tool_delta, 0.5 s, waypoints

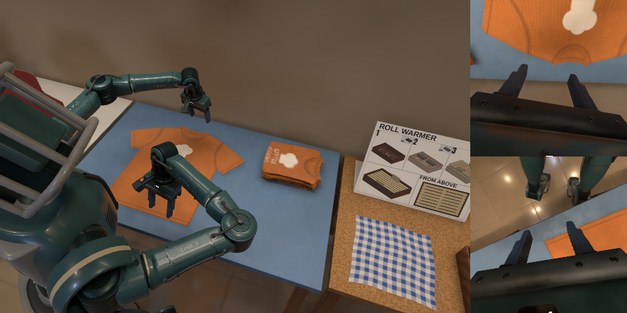R -202 836 551, -14 96 -24, -86 0 50, 60. L -112 822 995, 12 98 18, -85 0 52, 70. Base. Camera 1808, 3 73 68, 100 -4 0

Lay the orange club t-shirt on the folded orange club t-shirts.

R500500500 L500500500 B501522531
